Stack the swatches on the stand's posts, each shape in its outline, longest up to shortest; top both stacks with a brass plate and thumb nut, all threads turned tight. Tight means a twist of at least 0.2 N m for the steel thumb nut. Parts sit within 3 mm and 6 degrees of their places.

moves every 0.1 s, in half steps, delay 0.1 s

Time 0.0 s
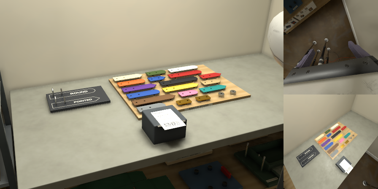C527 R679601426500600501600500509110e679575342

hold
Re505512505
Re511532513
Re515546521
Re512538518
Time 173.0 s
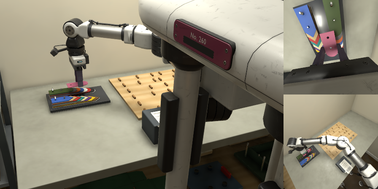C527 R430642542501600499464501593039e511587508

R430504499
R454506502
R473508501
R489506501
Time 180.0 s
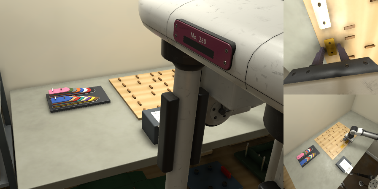C527 R564653534500600500463500593030e623594465

hold
R500498500
R500488500
R498474499
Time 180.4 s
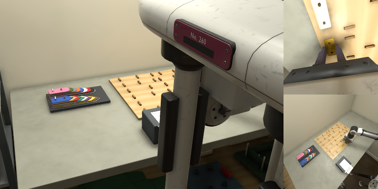C527 R564652534500600500463500593029e623594465

R490456499e494472507
R475446499e490466514
R449456496e482472528
R423476493e471484546
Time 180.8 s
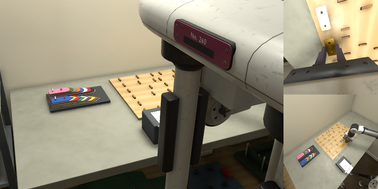C527 R559643534500600500463500593029e621588468

R403492491e463490556
R393496491e455494564
R391498490e448492566
R391500490e444492565
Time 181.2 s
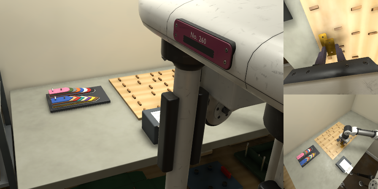C527 R538641532500600500463500593029e612586481

R393502491e438496566
R393500491e432494564
R391500490e426494562
R391500490e419494560
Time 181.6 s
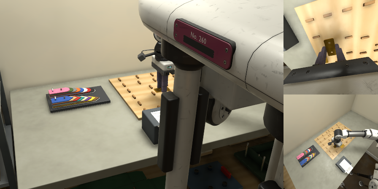C527 R515642530500600500463500593029e598585494

R391500490e413496557
R393500491e413494550
R393500491
R393498491500502500500
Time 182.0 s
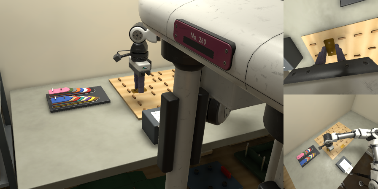C527 R492642528500600500463500593029e580584505

R391500490
R391500490e398494530
R391500490
R392498493
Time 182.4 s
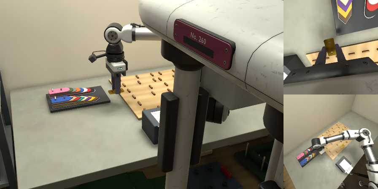C527 R469642526500600499464501593029e558583512

R393500491
R391500490e393502505
R391500490502500501500e395496497
R390500492e394500491
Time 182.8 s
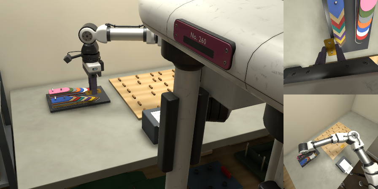C527 R447642524501600499464501593029e536584513

R394500493e396504485
R398500492e398506480
R415502493e415506478
R431504493e433506479
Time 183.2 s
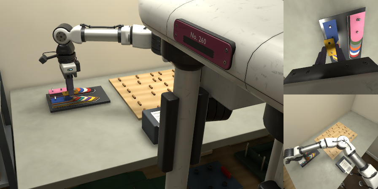C527 R426642522501600499464501593029e515585509

R455506498
R475506499
R489506501
hold
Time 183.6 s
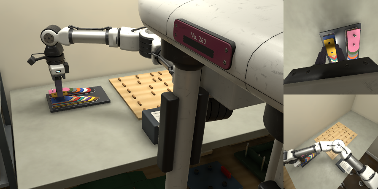C527 R419643522500600500464500593029e508587507

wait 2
R502502501
R502506501
R502508501
R502510501
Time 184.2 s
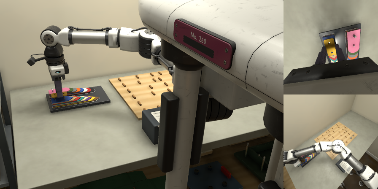C527 R420644522500600500464500593029e509587507

R500510500
R500510500
R500508500
R500508500
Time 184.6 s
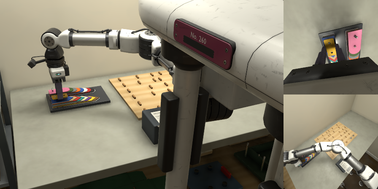C527 R420646522500600500464500593029e509588507

R500508500
R500510500
R500508500500502500513
hold
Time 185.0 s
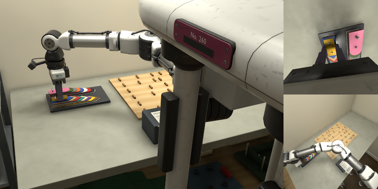C527 R420648522500600500464500593029e509589507

R500502500500500500500
R500500500
hold
hold
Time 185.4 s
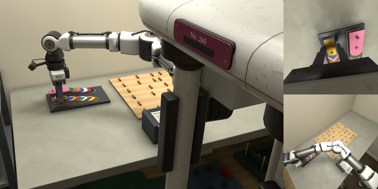C527 R420648522500600500464500593042e509590507

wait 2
R502488501
R508476500
R529468500
R556468501e558472516
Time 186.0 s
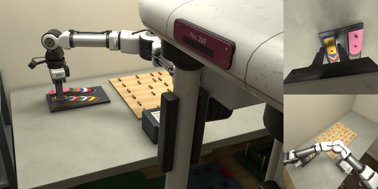C527 R421645522500600500464500593042e511588508

R584478505
R603492504
R611500504e611492519
R612500502
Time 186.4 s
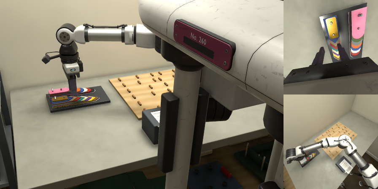C527 R439642522500600500464500593042e532584513

R612500502
R613500503e609496497
R613500505e611494490
R613500503e611500483
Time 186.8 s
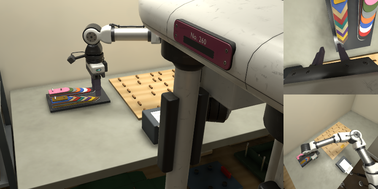C527 R462641523500600501464499593042e555583512

R612500502e608500476
R613500503e606500470
R613500505e604500463
R611500504e601506458
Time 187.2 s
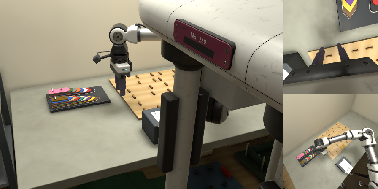C527 R485641524500600501464499593042e577583506

R611500504e599506451
R612500502e594506445
R612500502e592504439
R611500504e585504434
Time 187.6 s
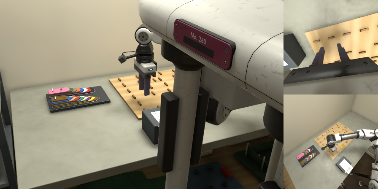C527 R509641525500600500464500593042e597585495

R611500504e580502429
R609502504e572506429
R601506503e563512432
R588512504e550514441
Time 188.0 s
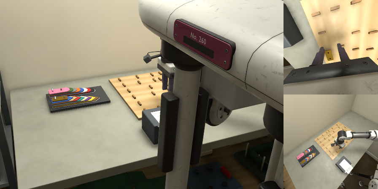C527 R532642525500600500464500593042e612586480

R562518503e532512459
R533520501500500500500e517510478
R511514499e507506491
hold
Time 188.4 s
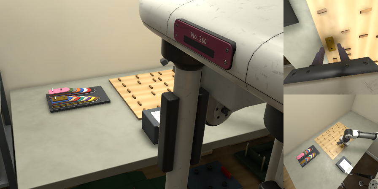C527 R543645526500600500464500593042e617589474

R500500500
hold
R500502500
R499512502500498500500
R501524502
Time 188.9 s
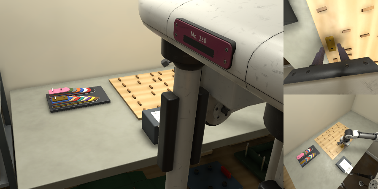C527 R543646526500600500464500593042e617589474

R501532502
R502530501
R500522500
R501514498
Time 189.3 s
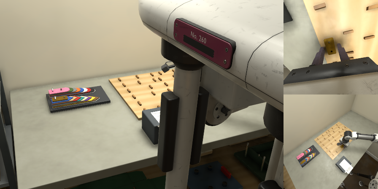C527 R543652526500600500463500593042e617592474

R500506500
hold
hold
R500500500500498500477
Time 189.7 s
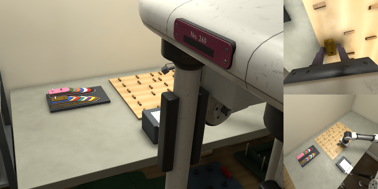C527 R543653526500600500463500593042e617593474

hold
R500500500500500500500
hold
hold
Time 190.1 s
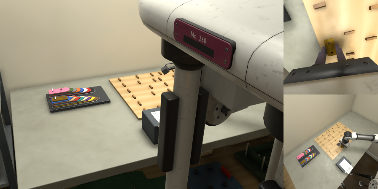C527 R543653526500600500463500593030e617593474

hold
R500498500
R500486500
R498472499e501480498
R487452501e492470508
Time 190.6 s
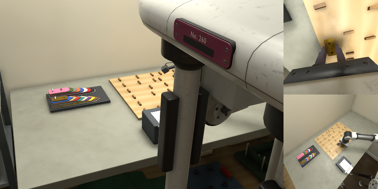C527 R543650526500600500463500593029e617591474

R472442503e482466520
R442456507e462476546
R414480511e444484565
R395494512e428492578
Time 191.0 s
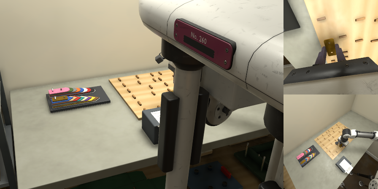C527 R532642527500600500463500593029e610586483

R387498512e420492577
R385500511e415496574
R384500513e408492568
R384500513
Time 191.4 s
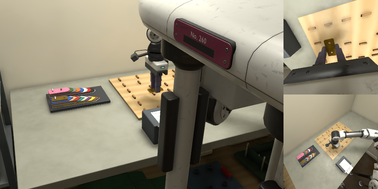C527 R508642530500600500463500593029e593584498

R384500513
R387500512
R387500512e395496541
R384500513500502500500e388494535
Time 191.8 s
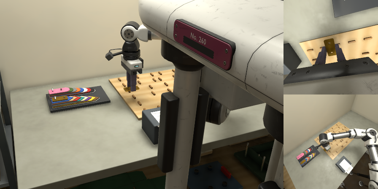C527 R484642532500600500463501593029e571585509

R384500513e386496528
R384500513
R386500514
R386500514
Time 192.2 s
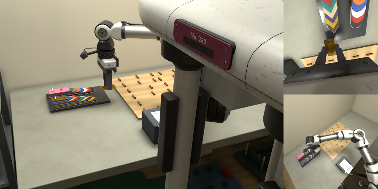C527 R460641535500600499464501593029e547585513

R386500514502500501500e385500497
R384500513
R384500515
R386500514
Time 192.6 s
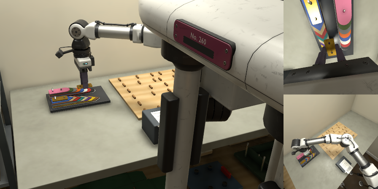C527 R436641537501600499464501593029e522587511

R392500513
R406502511e386502454
R424502512
R449504511
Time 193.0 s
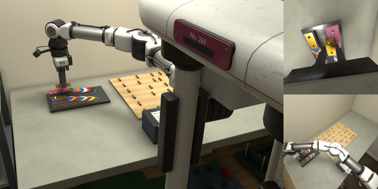C527 R416642539500600499464501593029e498588502

R471508506
R491506504502500501500
R499502502
hold
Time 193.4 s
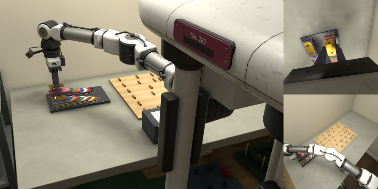C527 R412643540500600500464500593029e493589499

R499500502
hold
hold
hold
